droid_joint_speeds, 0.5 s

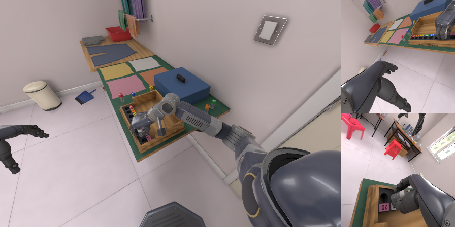R joints 33 55 -71 96 69 -65 -27, 483 6 56, 14 10 -98, 25 96 14, 18, tips 15 31 125, 24 63 125, 7 65 125, -10 41 61, -22 40 55. L joints 83 74 -57 111 83 -89 4, 420 339 193, 0 -1 -100, -96 29 0, 96, tips 15 12 123, 21 -106 124, 4 -106 125, -13 -107 122, -28 -104 102. Torso joints 454. Base. Camera 109 -24 556, 66 -21 -72, -31 -95 0

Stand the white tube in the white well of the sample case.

[0.00, 0.00, 0.00, 0.00, 0.00, 0.00, 0.00, 0.74, 0.001, -0.017, 0.002, 0.001, 0.012, 0.001, 0.000, 0.014, 0.002, 0.000, 0.000, 0.000, 0.000, 0.000, 0.000, 0.00, 0.00, 0.00, 0.00, 0.00, 0.00, 0.00, 0.00, 0.000, 0.000, 0.000, 0.000, 0.000, 0.000, 0.000, 0.000, 0.000, 0.000, 0.000, 0.000, 0.000, 0.000, 0.000, 0.000, 0.000, 0.000, 0.000]
